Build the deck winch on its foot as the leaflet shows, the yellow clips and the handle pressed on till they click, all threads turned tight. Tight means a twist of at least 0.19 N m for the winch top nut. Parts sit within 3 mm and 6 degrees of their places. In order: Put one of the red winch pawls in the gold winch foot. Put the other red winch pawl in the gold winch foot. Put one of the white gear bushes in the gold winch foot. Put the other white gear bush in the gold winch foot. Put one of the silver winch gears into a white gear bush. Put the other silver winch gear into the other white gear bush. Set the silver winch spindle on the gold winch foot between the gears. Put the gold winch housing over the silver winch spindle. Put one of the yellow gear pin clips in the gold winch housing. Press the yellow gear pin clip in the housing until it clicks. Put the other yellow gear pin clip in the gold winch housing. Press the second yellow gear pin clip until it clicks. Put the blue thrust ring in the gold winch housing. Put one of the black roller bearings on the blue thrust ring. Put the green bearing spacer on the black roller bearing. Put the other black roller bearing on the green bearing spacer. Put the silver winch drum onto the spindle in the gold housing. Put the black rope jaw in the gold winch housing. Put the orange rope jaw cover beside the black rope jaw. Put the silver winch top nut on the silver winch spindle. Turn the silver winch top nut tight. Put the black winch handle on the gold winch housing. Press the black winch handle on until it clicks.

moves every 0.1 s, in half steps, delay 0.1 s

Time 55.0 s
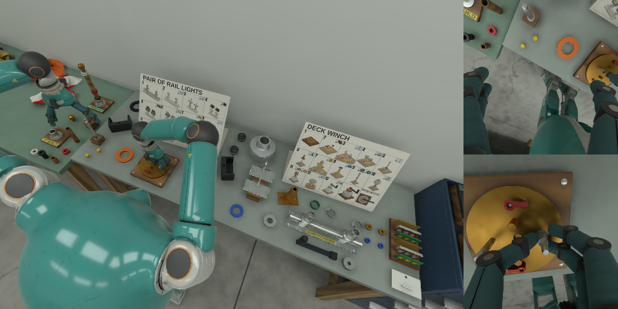C555 R441728391511599500592489463009t500488645i512517646m488511646e492633360 L371673405500600501599500514126t500575645i512426647m488426647e311629361

R500496500t500498500i500503500m500503500e496492499 L498494582500430500500
R503474499t500496500i500505500m500504500e500476494 L499492585500426500500
R508446496t500496500m500504500 L499494585500426500500
R524424487500504500500t500495500i500501500m500505500 L500494583500426500500
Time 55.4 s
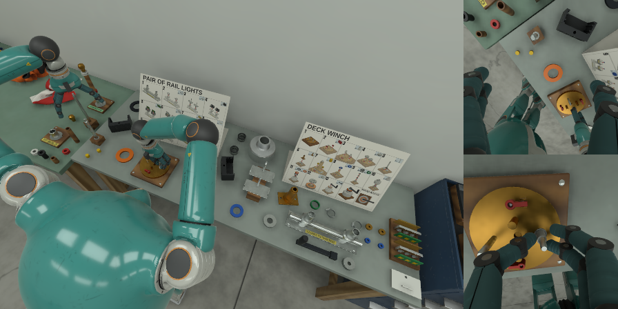C555 R442724391511599500592489462015t500485645i512520646m488514646e492630359 L370672422500600500579500561126t500575645i512426647m488426647e318627370

R542416479499510502500t500496500i500498500m500504500 L500494583502426501500
R560422468499512502500t500497500m500503500 L499492585502428501500
R576436459499512502500t500498500 L499494585502428501500
R585450454499510504500 L498494584502426501500e552492544
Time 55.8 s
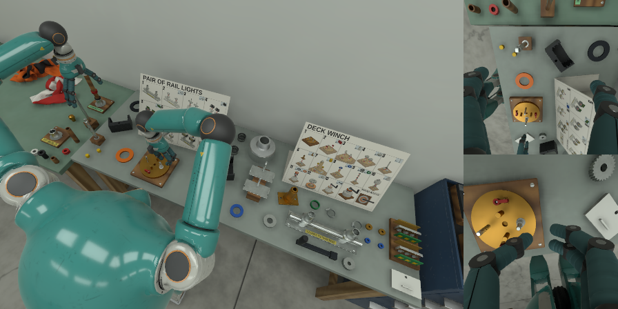C555 R452707385510599499590490457021t500481645i512520646m488518646e502618353 L370671441500600500536500593126t500575645i512426647m488426647e326627381

R589458453499510504500 L498492582502430501500e557494542
R591464452499512502500 L499492574502450501500e558496540
R592464450499512502500 L500496559500472500500
R590466449499512502500e583474421 L499498533502488501500
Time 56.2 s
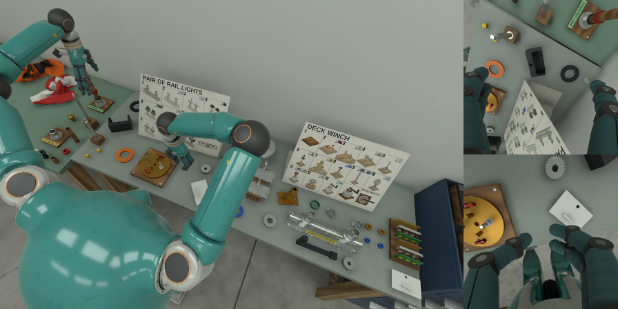C555 R471698375508600499586493449022t500480645i512519646m488519646e522610341 L370670457500600499493501600126t500575645i512426647m488426647e339626390

R590466449499512502500e579480416 L499498510502496501500
R591470448499510502500e578490411
R591472448499510502500e572500407
R593470448499512502500e566502398
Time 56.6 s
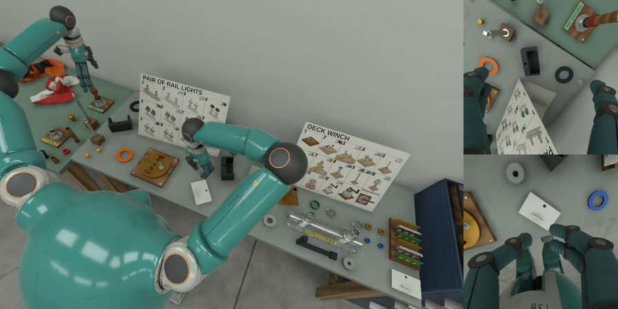C555 R490691364505600499582495442022t500480645i512519646m488519646e540606323 L369669460500600500490500599126t500575645i512426647m488426647e343626393

R591472448499512502500
R592472446499512502500
R592472446502510501500
R592472446502510501500
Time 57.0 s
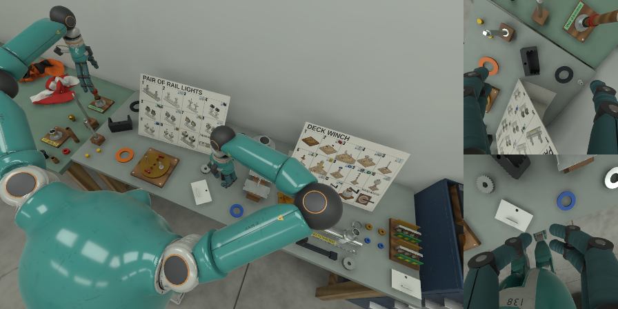C555 R510685353503600499576497435022t500480645i512519646m488519646e554609300 L369669460500600500490500599126t500575645i512426647m488426647e343626392

R590474443499512502500
R590474443499512502500
R589474442499512502500
R586476444500510500500
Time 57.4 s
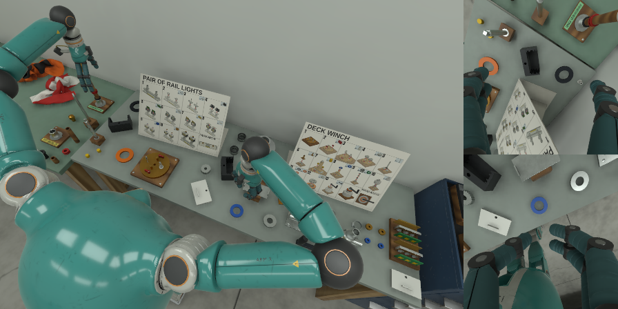C555 R529679341501600500571500429022t500480645i512519646m488519646e562618276 L369669460500600500490500599126t500575645i512426647m488426647e343626392

R581478446500508500500
R567482454
R551486465
R528492482
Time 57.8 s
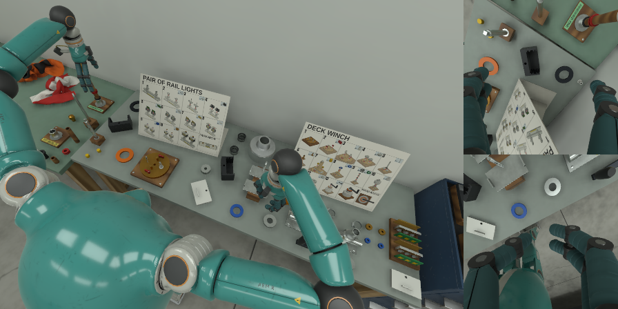C555 R545675330500600501567501426022t500480645i512519646m488519646e562629259 L369669460500600500490500599126t500575645i512426647m488426647e343626392

hold
hold
hold
R500500500
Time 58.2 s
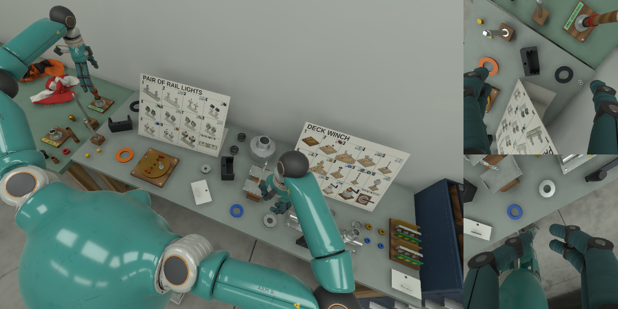C555 R547674329500600500568500426022t500480645i512519646m488519646e562630256 L369669460500600500490500599126t500575645i512426647m488426647e343626392

hold
L503494497501490496500t500492500i500509500m500509500
L507484487503470492500t500488500i500512500m500512500
L509478480501452490500t500489500i500511500m500511500
L510478478504442489500t500491499i500511499m500511499
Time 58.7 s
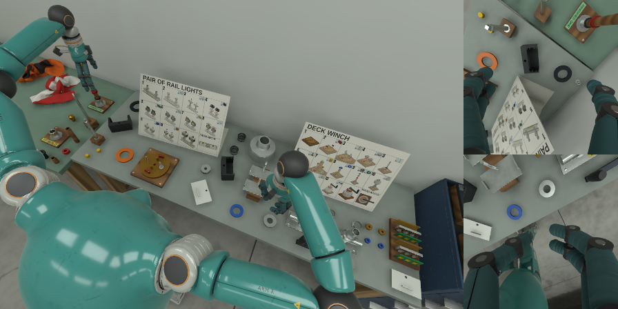C555 R547674329500600500568500426022t500480645i512519646m488519646e562630256 L370668459502600501480500598117t500568646i512434647m488434647e341625391

L510478478505436487500t500493500i500511500m500511500
L510478478507436487500t500494500i500511500m500511500
L510478478508436488500t500494500i500512500m500512500
L510478478510434491500t500493500i500512500m500512500
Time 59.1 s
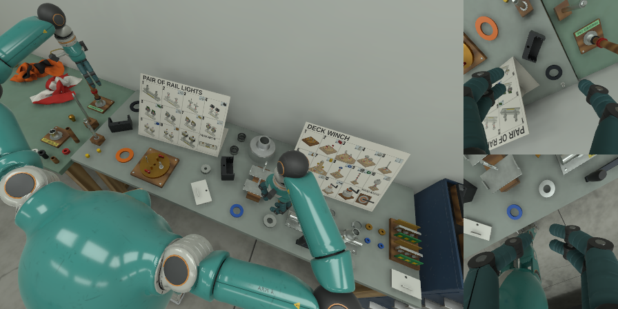C555 R547674329500600500568500426022t500480645i512519646m488519646e562630256 L373663454509599507439500579094t500558646i512447647m488447647e335624386

L512478479510438491500t500493500i500512500m500512500
L512478479509448493500t500492500i500512500m500512500
L508482484506464496500t500491500i500512500m500512500
L505492491501482496500t500491500i500512500m500512500
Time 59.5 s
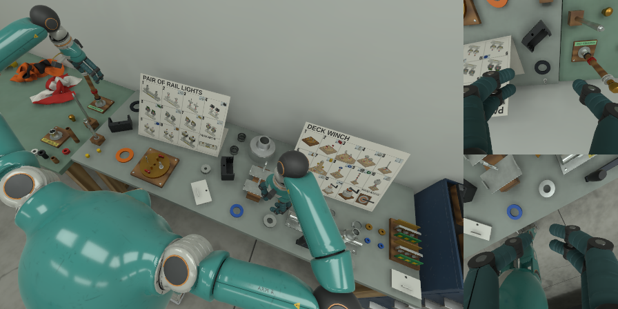C555 R547674329500600500568500426022t500480645i512519646m488519646e562630256 L375658450509598519411499546072t500550646i512461647m488461647e329623381

Lt500491500i500512500m500512500
L500500500500500500500t500490500i500512500m500512500
Lt500488500i500507500m500507500
L500500500t500488500i500505500m500505500
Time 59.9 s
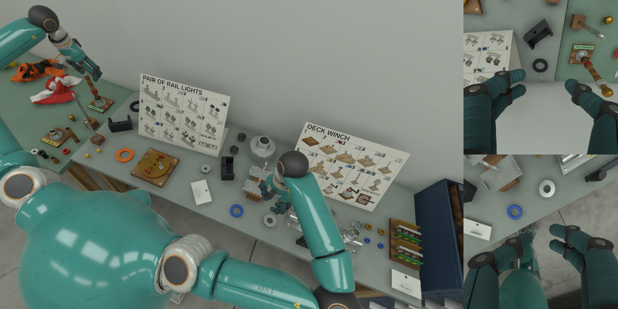C555 R547674329500600500568500426022t500480645i512519646m488519646e562630256 L376657449509597521408500538048t500539646i512475647m488475647e328623380

Lt500488500i500504500m500504500
Lt500491500i500501500m500501500
Lt500490497i500510497m500510497 B505500500
Lt500495500i500501500m500501500 B517501501
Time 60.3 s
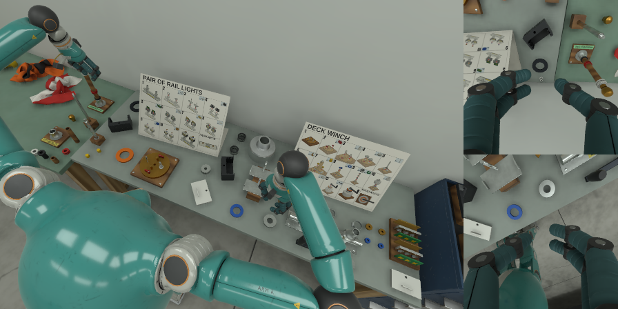C555 R547674329500600500568500426022t500480645i512519646m488519646e562630256 L376657449509597521408500539028t500525646i512480647m488480647e328623380

Lt500490497i500508498m500508498 B532501502
Lt500499501i500497501m500497501 B544501503
Lt500501501 B546501503
B539501502
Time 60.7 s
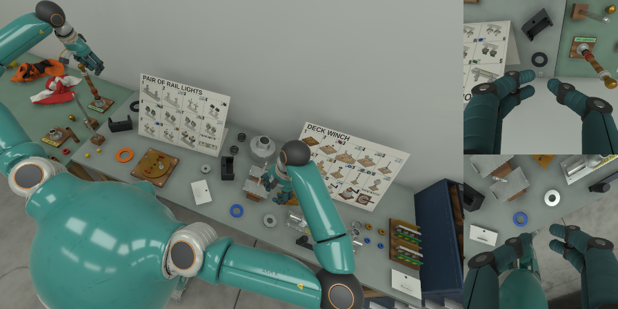C555 R551674340500600500568500427022t500480645i512519646m488519646e566630268 L379657459509597521408500538014t500517644i512485645m488485645e332623391

B524501501
hold
hold
hold
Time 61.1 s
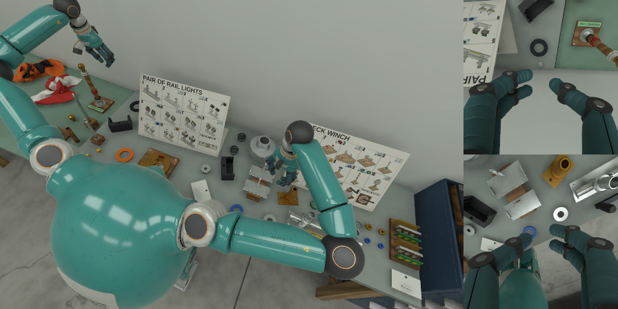C555 R556674353500600500568500427022t500480645i512519646m488519646e570630280 L383658471508597521407500538021t500520646i512482646m488482646e336623401

hold
hold
hold
hold
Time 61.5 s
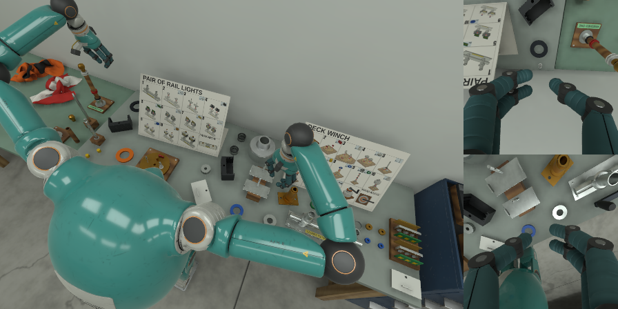C555 R555674351500600500568500427022t500480645i512519646m488519646e570630279 L382657470509597521407500538021t500520646i512482646m488482646e335623401

hold
hold
hold
L506522513
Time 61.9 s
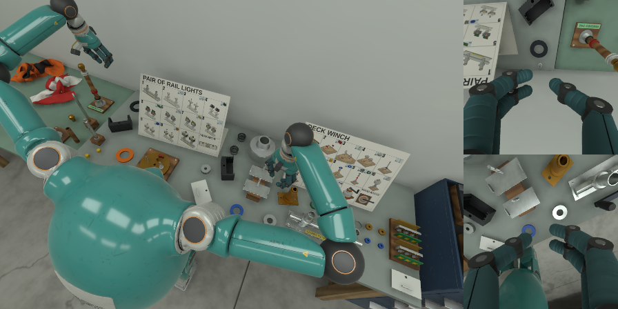C555 R555674351500600500568500427022t500480645i512519646m488519646e570630279 L382657470509597521407500538021t500520646i512482646m488482646e335623401

L510546525
L514570537
L518582545
L520588550
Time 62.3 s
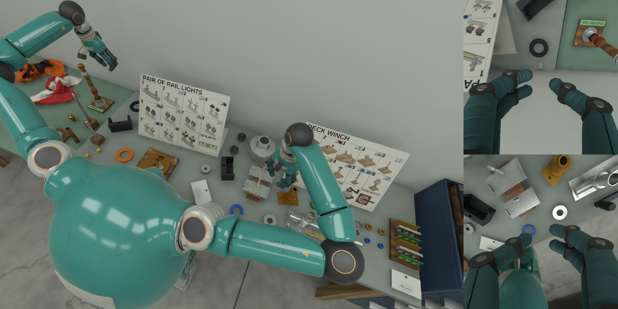C555 R555674351500600500568500427022t500480645i512519646m488519646e570630279 L384666474508597521407500538021t500520646i512482646m488482646e337625403

L522588551
L520590550
L520592550
L521590548e540530536
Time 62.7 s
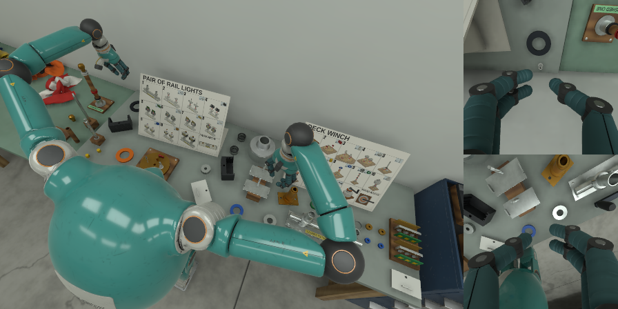C555 R555674351500600500568500427022t500480645i512519646m488519646e570630279 L388685485508597521407500538021t500520646i512482646m488482646e343631411

L521590548
L520588550
L520590550
L521586548
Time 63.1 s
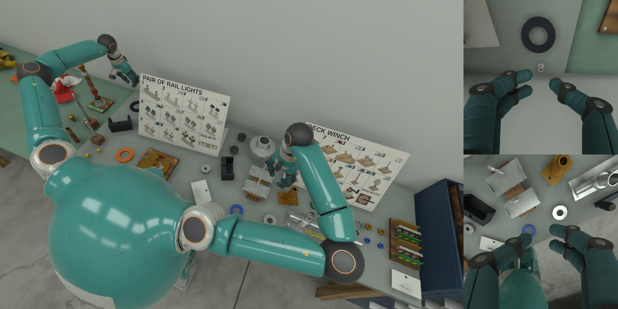C555 R555674351500600500568500427022t500480645i512519646m488519646e570630279 L392704496509598520407500538021t500520646i512482646m488482646e353639419

L518582543500498500500
L515568535
L511550528
L507526515
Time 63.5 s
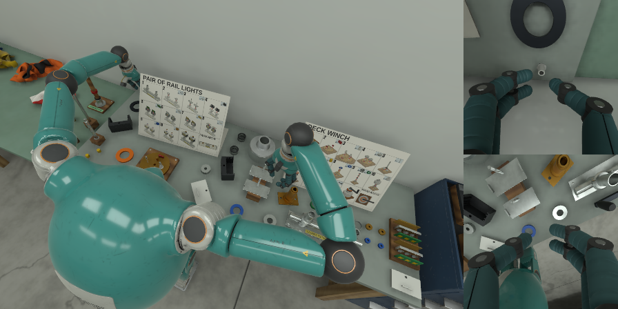C555 R555674351500600500568500427022t500480645i512519646m488519646e570630279 L396722505508598520407500537021t500520646i512482646m488482646e365651425

L502508505
hold
hold
L499512502t500499500
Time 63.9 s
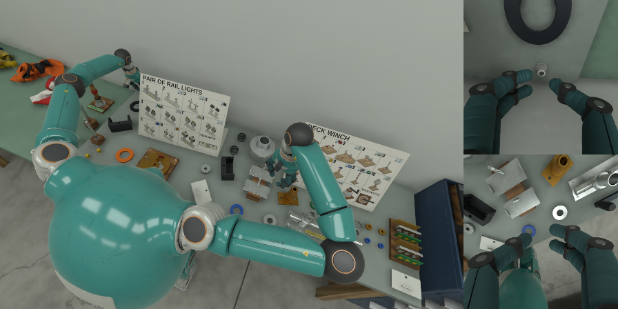C555 R555674351500600500568500427022t500480645i512519646m488519646e570630279 L397725507508598520407500537021t500520646i512482646m488482646e369653426

L500526504t500496499i500502500m500502500
L500534504t500499500i500499500m500499500
L499534502t500497499i500502500m500502500
L499528502t500501500i500501500m500501500
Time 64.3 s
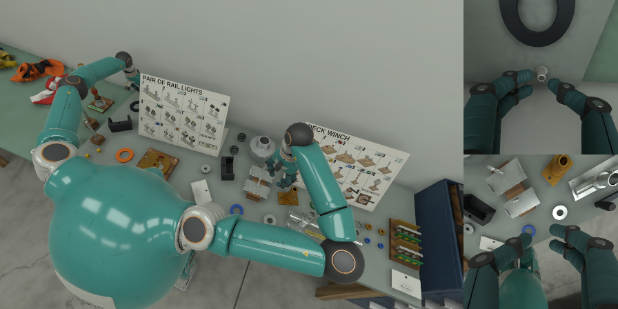C555 R555674351500600500568500427022t500480645i512519646m488519646e570630279 L397730508508598520407500537018t500518645i512482646m488482646e370656426

L500522500i500501500m500501500
L500512500
hold
hold
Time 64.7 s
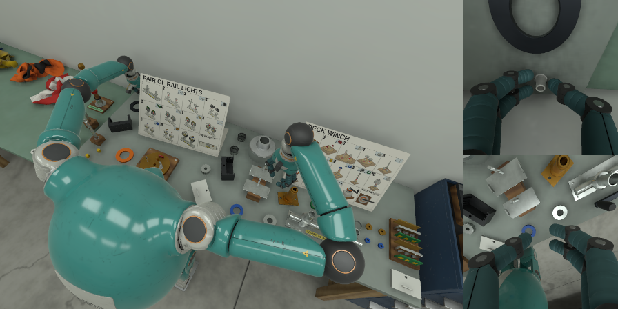C555 R555674351500600500568500427022t500480645i512519646m488519646e570630279 L397734508508598520407500537018t500518645i512483646m488483646e371659427

Lt500498501m500502501
Lm500502500
Lm500503500
Lt500497500m500504499
Lt500496499
Lm500503499
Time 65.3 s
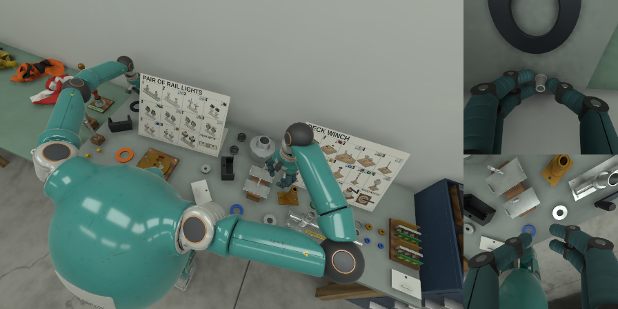C555 R555674351500600500568500427022t500480645i512519646m488519646e570630279 L397734508508598521407500537015t500516646i512483646m488486647e371659426

Lm500503499
Lt500499500
Lt500498500m500503500
hold
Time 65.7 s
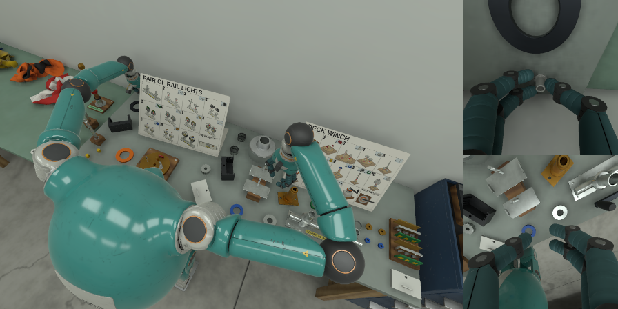C555 R555674351500600500568500427022t500480645i512519646m488519646e570630279 L397734508508598521407500537011t500513645i512483646m488488646e371659426

hold
Lt500497500
L500498500
L500482500
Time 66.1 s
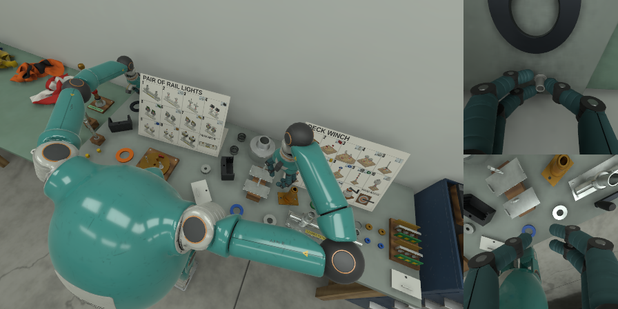C555 R555674351500600500568500427022t500480645i512519646m488519646e570630279 L397734508508598521407500537010t500513646i512483646m488488647e371659426

L500468500
L500476500
L501494498
hold
